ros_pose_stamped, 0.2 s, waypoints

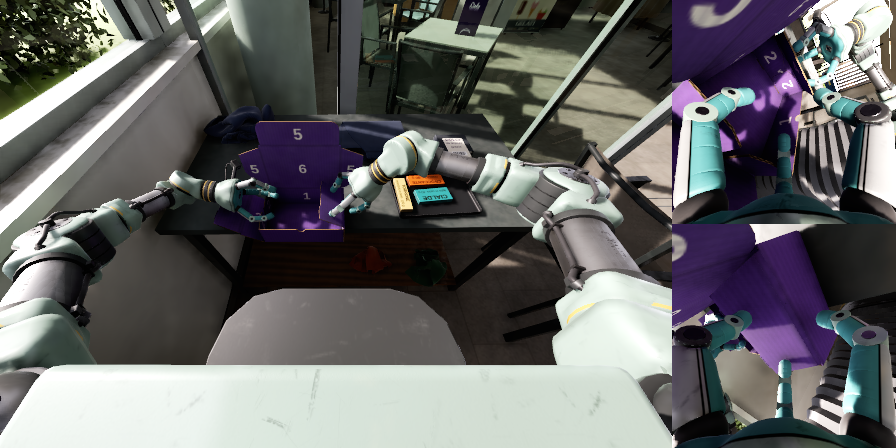R 526 -14 900, 8 59 -81, -86 -36 -35, 80, tips 0 -49 146, 42 24 147, -40 25 146. L 536 189 903, -1 -98 -22, 0 -22 98, 73, tips 0 45 146, 39 -22 147, -38 -22 147. Base. Camera 96 -2 1401, 58 0 -81, 0 -100 0
right_pose: {position: {x: 0.5259, y: -0.0136, z: 0.9000}, orientation: {x: -0.816, y: 0.486, z: 0.124, w: 0.286}}
right_gripper: {position: 0.0805}
right_thumb: {thumb_x: 0.0000, thumb_y: -0.0486, thumb_z: 0.1465}
right_index: {index_x: 0.0422, index_y: 0.0245, index_z: 0.1468}
right_middle: {middle_x: -0.0402, middle_y: 0.0251, middle_z: 0.1460}
left_pose: {position: {x: 0.5364, y: 0.1894, z: 0.9029}, orientation: {x: 0.781, y: 0.000, z: -0.003, w: 0.625}}
left_gripper: {position: 0.0734}
left_thumb: {thumb_x: 0.0000, thumb_y: 0.0454, thumb_z: 0.1464}
left_index: {index_x: 0.0391, index_y: -0.0224, index_z: 0.1469}
left_middle: {middle_x: -0.0377, middle_y: -0.0218, middle_z: 0.1467}
base: {forward: 0.0000, left: 0.0000, turn_left: 0.000}

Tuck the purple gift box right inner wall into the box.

right_pose: {position: {x: 0.5275, y: 0.0024, z: 0.8809}, orientation: {x: -0.849, y: 0.506, z: 0.022, w: 0.153}}
right_gripper: {position: 0.0815}
right_thumb: {thumb_x: 0.0000, thumb_y: -0.0483, thumb_z: 0.1465}
right_index: {index_x: 0.0424, index_y: 0.0239, index_z: 0.1470}
right_middle: {middle_x: -0.0427, middle_y: 0.0240, middle_z: 0.1470}
left_pose: {position: {x: 0.5325, y: 0.1900, z: 0.8863}, orientation: {x: 0.778, y: -0.001, z: -0.002, w: 0.629}}
left_gripper: {position: 0.0879}
left_index: {index_x: 0.0397, index_y: -0.0299, index_z: 0.1468}
left_middle: {middle_x: -0.0437, middle_y: -0.0413, middle_z: 0.1444}
base: {forward: 0.0000, left: 0.0001, turn_left: 0.000}
